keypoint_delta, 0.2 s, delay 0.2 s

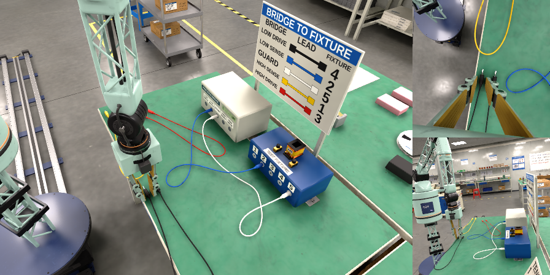R -197 816 557, 0 100 0, 85 0 53, 27. Base. Camera 841, 0 71 71, 100 -1 0

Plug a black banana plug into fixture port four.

R500500500522500514478500486 B500500500
